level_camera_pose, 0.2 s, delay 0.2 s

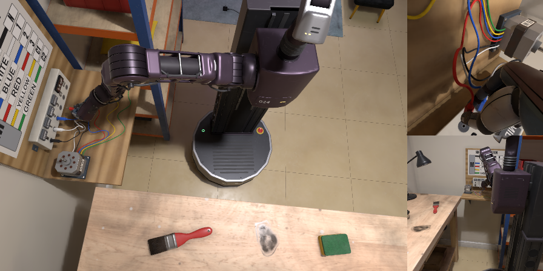R -409 924 407, -86 42 30, -15 34 -93, 1, tips 13 29 104, 13 48 106, 6 37 55, -9 36 49, -18 35 44. Base. Camera 998, 5 94 33, 100 -6 0
R398731352414542530485534407001t500500500i500500500m500500500r500500500l500500500 B500500500

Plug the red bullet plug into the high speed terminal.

R396731352414542529485534407000t500506499i501495498m500500502r500500501l501499501
